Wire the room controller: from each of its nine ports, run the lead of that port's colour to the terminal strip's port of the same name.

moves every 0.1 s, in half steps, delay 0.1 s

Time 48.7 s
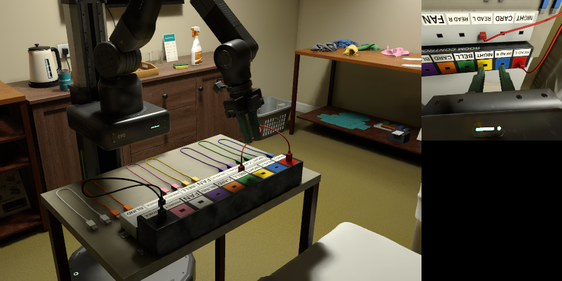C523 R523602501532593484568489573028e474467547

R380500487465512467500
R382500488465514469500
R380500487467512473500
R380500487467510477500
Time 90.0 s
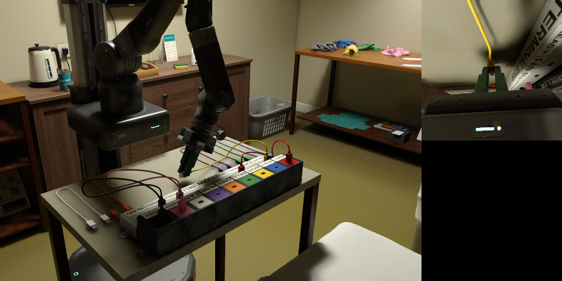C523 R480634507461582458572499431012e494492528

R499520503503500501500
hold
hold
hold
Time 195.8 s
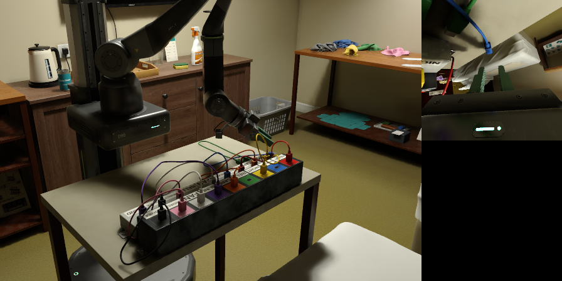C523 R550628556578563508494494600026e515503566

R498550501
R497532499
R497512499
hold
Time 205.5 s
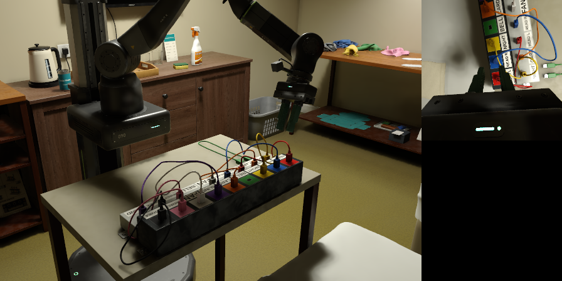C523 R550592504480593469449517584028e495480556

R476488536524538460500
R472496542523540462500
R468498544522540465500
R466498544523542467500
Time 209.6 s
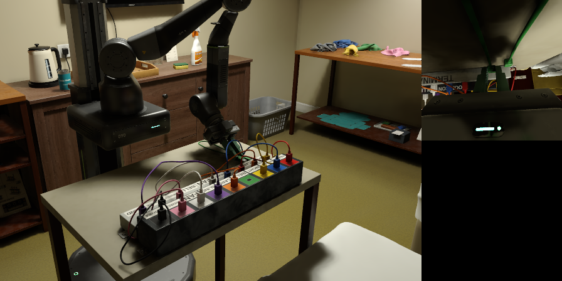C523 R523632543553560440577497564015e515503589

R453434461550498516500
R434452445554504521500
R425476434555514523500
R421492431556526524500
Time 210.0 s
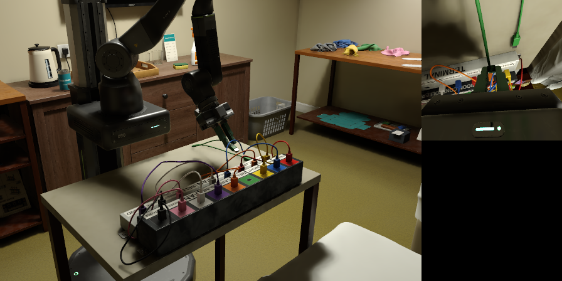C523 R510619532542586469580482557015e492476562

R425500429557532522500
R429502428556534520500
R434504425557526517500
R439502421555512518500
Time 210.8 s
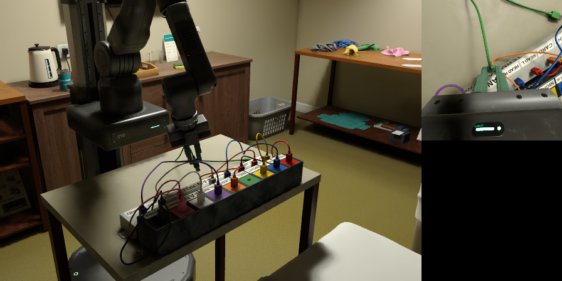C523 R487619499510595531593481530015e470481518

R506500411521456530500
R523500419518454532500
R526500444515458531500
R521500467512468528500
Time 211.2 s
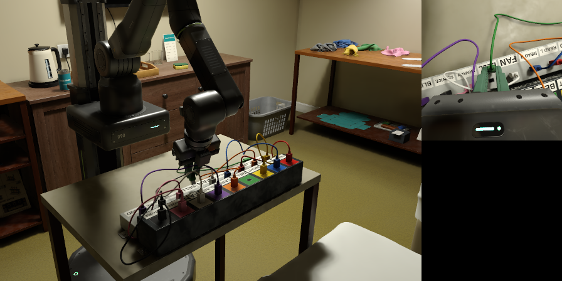C523 R489619480477587543582494556015e481497508

R512500486507482517500
R504500498503492507500
hold
hold
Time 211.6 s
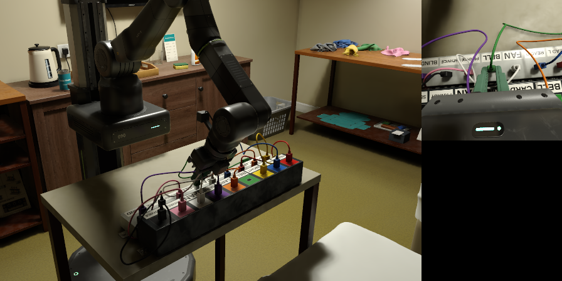C523 R491619478463582543575500566015e485502508

R500500500
hold
hold
hold
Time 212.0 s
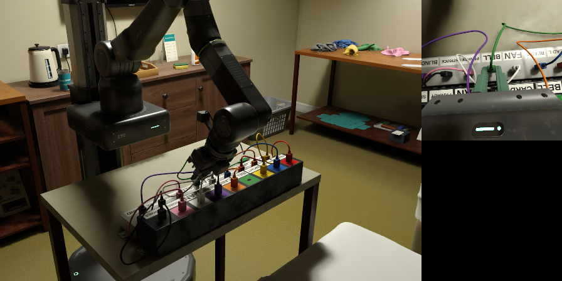C523 R491619477463582543575500566015e485502508

hold
R501500502
hold
hold
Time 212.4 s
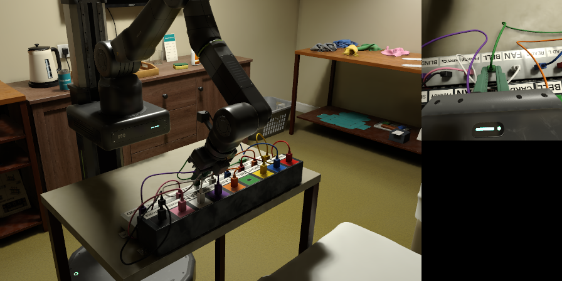C523 R491620478463582543575500566015e485502508

R499498503
hold
R499502503
R497512503501498502500
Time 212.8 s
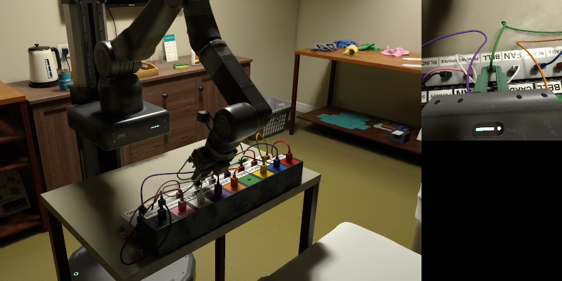C523 R491620478463582543575500566015e485502508

R496518502
R498520501
R499522503499500498500
R499524503496500495500
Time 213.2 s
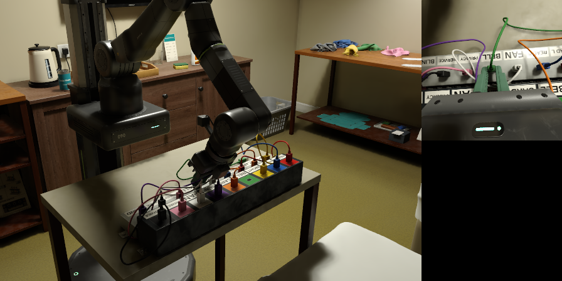C523 R491623478462582543575500566015e486504507

R497528503493500494500
R497532503490500491500
R497534503490500491500
R496528506
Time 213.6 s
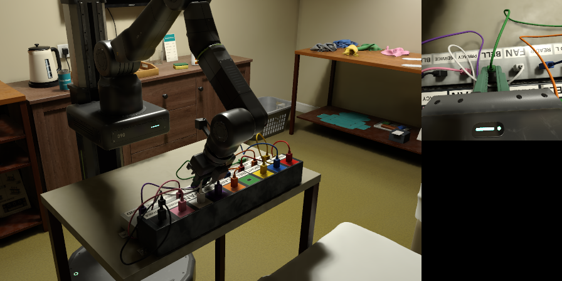C523 R491626478467586538575500566015e486503508

R496518506
R498506505
R497500503
hold
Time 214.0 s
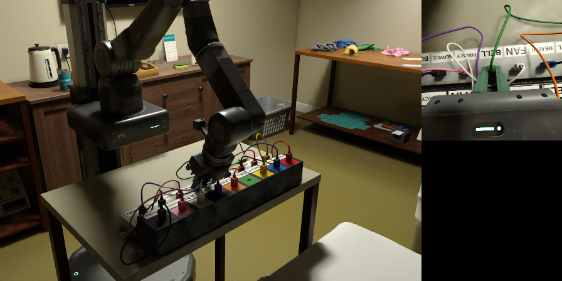C523 R491626478467587537575500566015e485502508

hold
R497500503500500500511
hold
hold
hold
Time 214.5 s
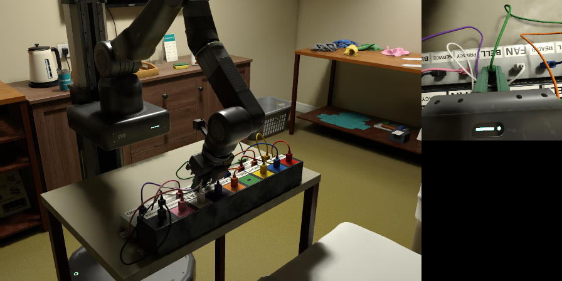C523 R491626478468587536575500566025e485502508

hold
hold
R504488498497500499500
R512468488493500494500
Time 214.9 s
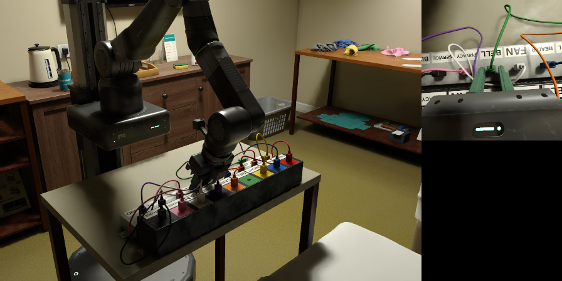C523 R491625477468588536575500566025e485501508

R518438482489498489500
R515412483484494487500
R509396490476484488500
R506390498467472488500
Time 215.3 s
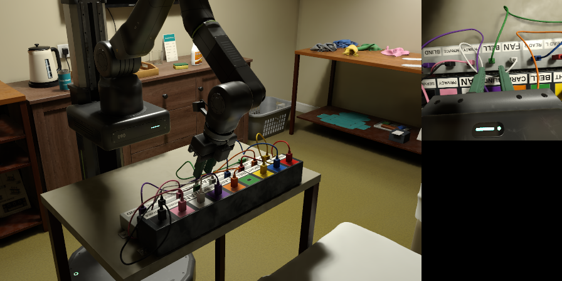C523 R494609474474594523571503570026e479487517

R507398517463460489500
R510412539464450491500
R515438561468442496500
R519470577476438499500
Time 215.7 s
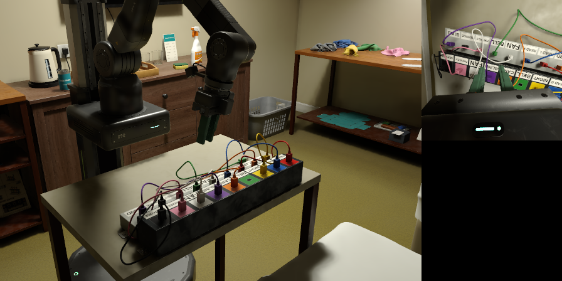C523 R497590481478597490543519588026e470468539

R521492587480434500500
R522500588483432496500
R522498588488432492500
R522498588493434488500
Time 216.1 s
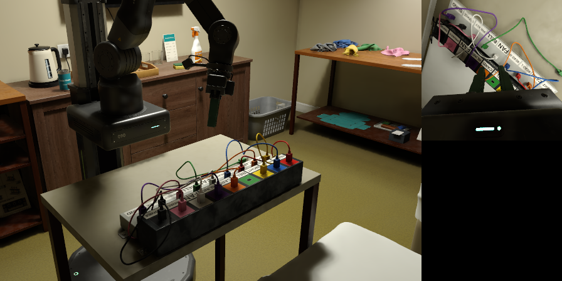C523 R502589500491595469497531595026e465461555

R522500588495436478500
R522500588500438470500
R518500579508450466500
R515500561513470469500
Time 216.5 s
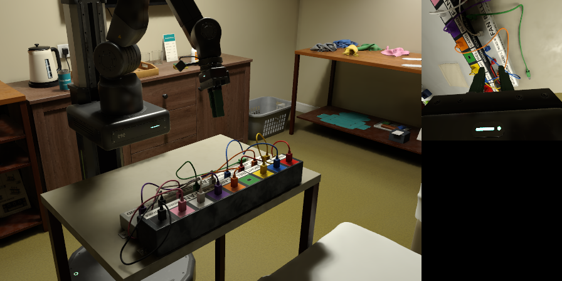C523 R507589518523593471463536586026e456456563

R514500544514482470500
R513502542514486472500
R513502553520484470500
R517502573530480462500
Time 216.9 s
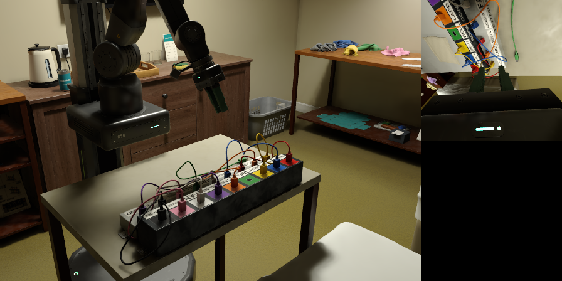C523 R510589529545588485460535585026e453455563

R519510587538474460500
R524526590543468467500
R524554583547464478500
R520584570552464489500
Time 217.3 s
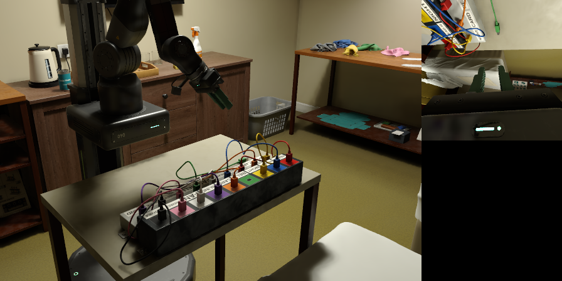C523 R515595547563574522448520583026e466463550

R522604543549470497500
R530612500539482499500
R539604469525494498500
R541582453509500496500
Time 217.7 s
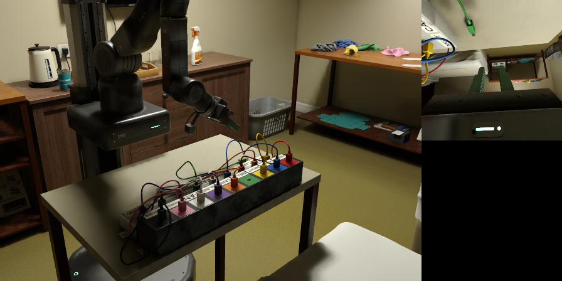C523 R521617549560562550436499577026e488490523

R534550458
R517522478
hold
hold
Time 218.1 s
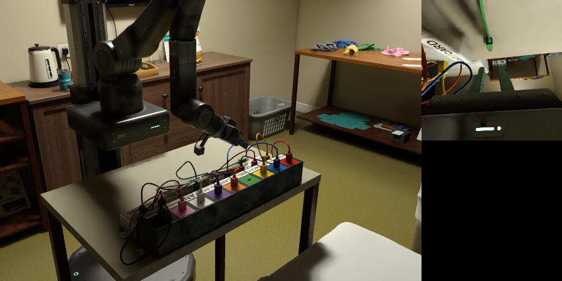C523 R526623544561562551436499577026e491497518

R497530499497502499500
R497560499497504499500
R498566501
R498552501498500501500
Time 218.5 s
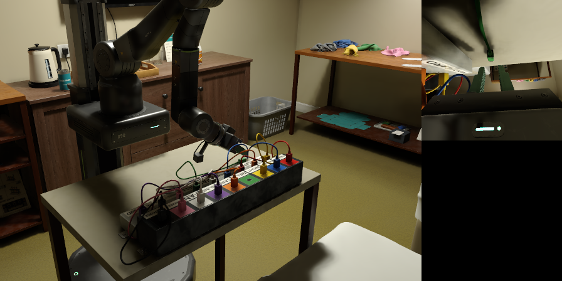C523 R526633544562562549438500578026e496507515

R496530502
R498512501
hold
hold
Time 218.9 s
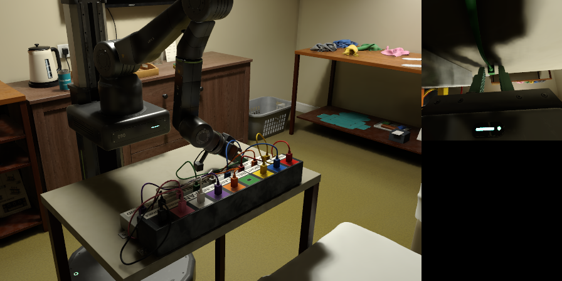C523 R526637544561562549437500578026e498511514

R498498501500500500474
hold
hold
hold
hold
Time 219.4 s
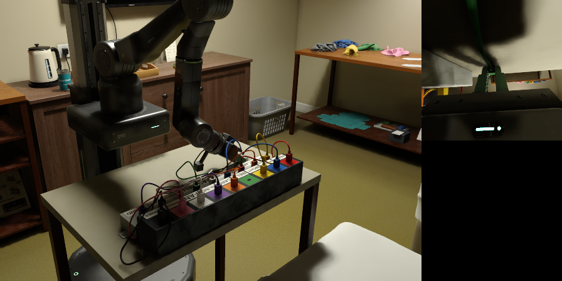C523 R526637544561562549437500578012e498511514

hold
R475476528503498503500
R451450555505496507500
R448422558498494505500
R463404541487492499500
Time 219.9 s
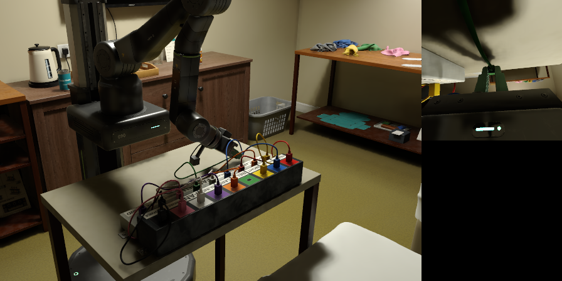C523 R519630551559563551436497577012e495501520

R480394519468488496500
R493392499449486493500
R502394469440490492500
R508400440437496494500
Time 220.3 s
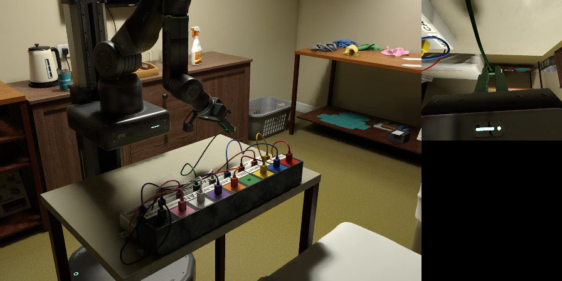C523 R516608553557574536430520569012e478471543

R512426415438502502500
R514456399443508513500
R516482392449510528500
R516494392451514538500
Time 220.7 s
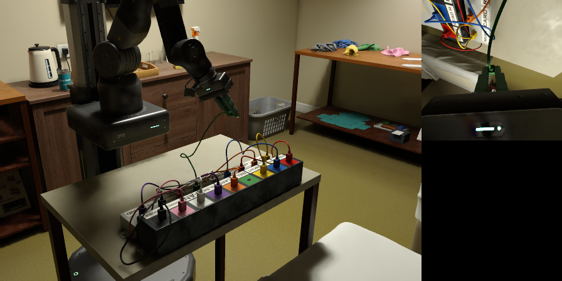C523 R519594532550586497428544554012e463460556

R515500390452516542500
R516500392458520544500
R517498389460524545500
R516498392465526545500
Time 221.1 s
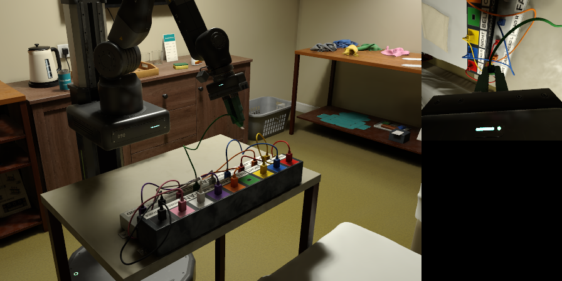C523 R521594512524592468423538551012e471463557

R515500390472530542500
R514504392480534541500
R511518407488534544500
R508536425497532545500
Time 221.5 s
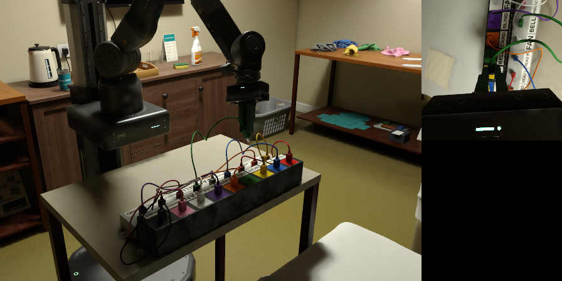C523 R525594490486586451426524563012e487475550

R504562453504526540500
R500580478507516532500
R496570495504508520500
R496546500502502510500
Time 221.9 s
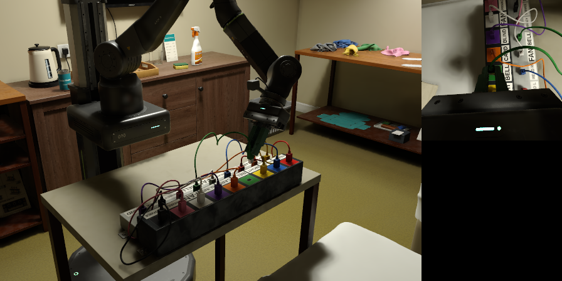C523 R526608481456579458433503574012e503494542

R498522501
hold
hold
hold
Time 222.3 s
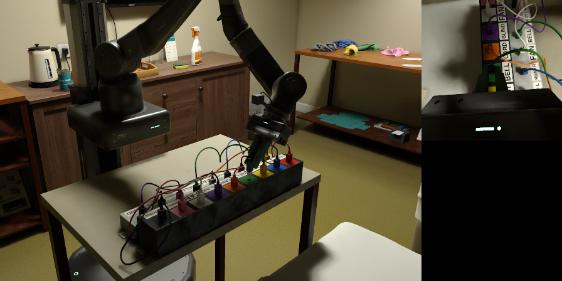C523 R526612481454579458433501575012e505496541

hold
hold
R495498498
hold
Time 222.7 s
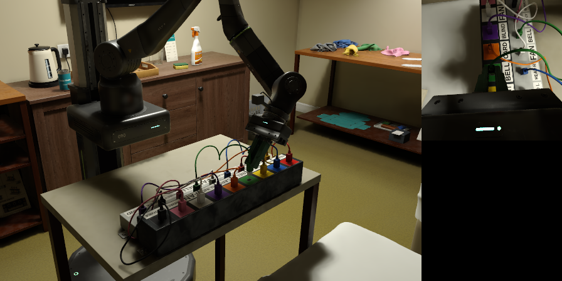C523 R525612481454579458433501575012e504496541

hold
R498498501
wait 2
R499506503502500499500
R499514503503502501500
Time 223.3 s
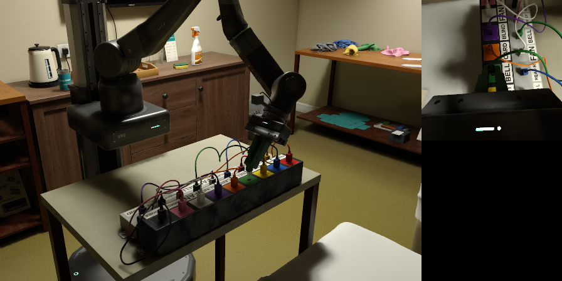C523 R525613481454579459433500575012e505496541

R499518503
R498520501
R498522501
R498524501
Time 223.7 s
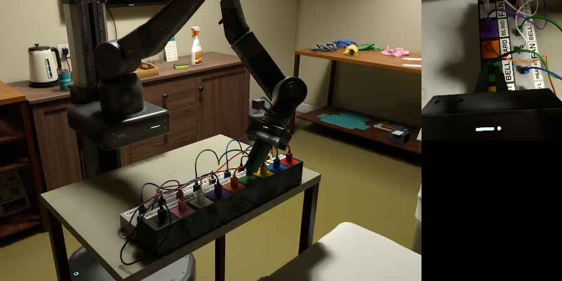C523 R525616481453578459434500575012e507500540

R499528503
R499530503
R498530501
hold
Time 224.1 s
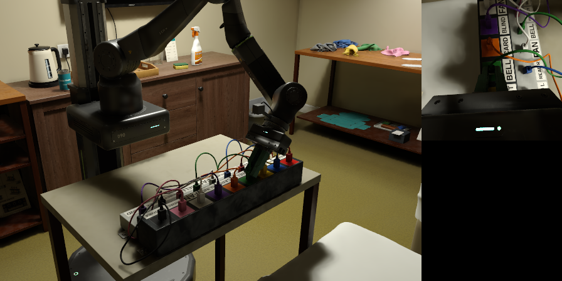C523 R526619481453578458434500575012e508502539

R498512501
R498500501
R498496501
hold
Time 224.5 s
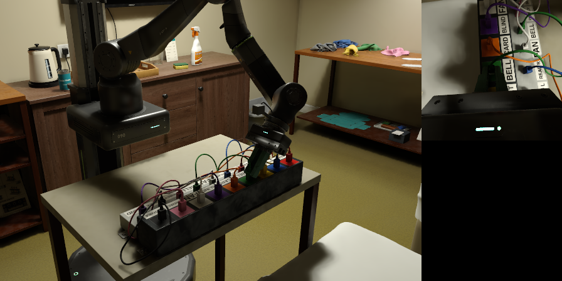C523 R526619481453578459434499575012e507501539

R499496503
hold
R499496503501500497516
hold
hold
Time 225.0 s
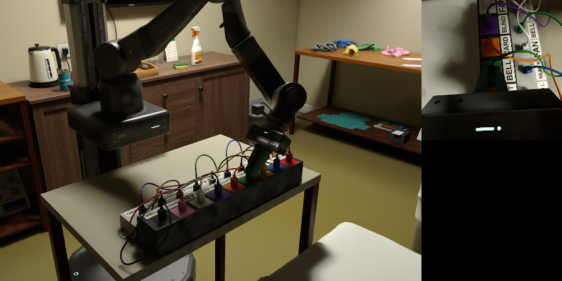C523 R525619481454579459434500575012e507501539

hold
hold
hold
R498496501
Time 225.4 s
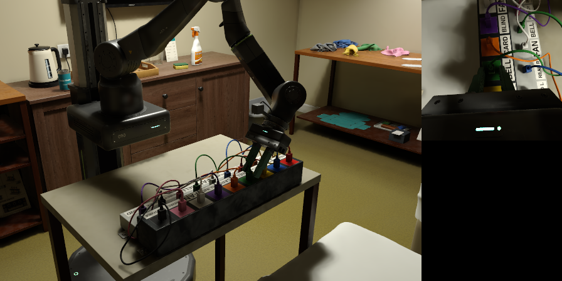C523 R526618482454579460434500575028e507500540

R506478508499498498500
R516456517497496493500
R518426518496498484500
R514404514496504474500
